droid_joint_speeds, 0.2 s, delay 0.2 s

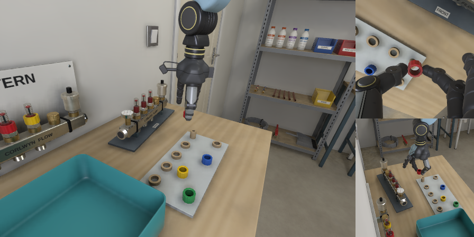R joints 14 38 4 108 -5 34 46, 687 -120 112, 0 0 -100, 60 -80 0, 25, tips 0 -25 175, 30 98 176, 0 24 177, -30 99 175. Torso joints 623. Camera 383 385 378, 50 -74 -45, -80 -59 7

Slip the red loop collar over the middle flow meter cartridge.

[-0.10, 0.11, 0.05, -0.52, -0.02, 0.43, -0.09, 0.93, 0.000, 0.000, 0.000, 0.000, 0.000, 0.000, 0.000, 0.000, 0.000, 0.000, 0.000, 0.000, 0.000]
